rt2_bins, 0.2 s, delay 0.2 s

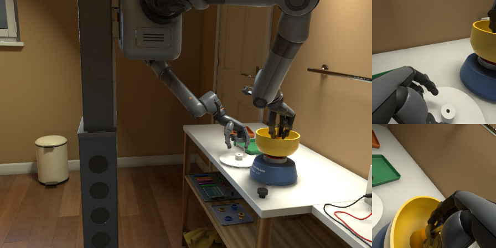R 496 -64 921, 0 1 -100, 92 39 1, 22, tips 17 26 123, 25 65 125, 6 64 125, -14 43 56. L 431 133 819, -7 -54 -84, -100 1 8, 34, tips 17 -12 124, 27 -80 125, 6 -44 75, -13 -40 66. Base. Camera -82 -1092 1248, 23 94 -25, 97 -22 3

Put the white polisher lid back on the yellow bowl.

0 128 128 128 128 128 126 236 128 128 128 128 128 128 128 128 128 128 128 128 128 128 128 128 128 128 165 128 128 128 128 128 128 128 128 128 128 128 128 128 128 128
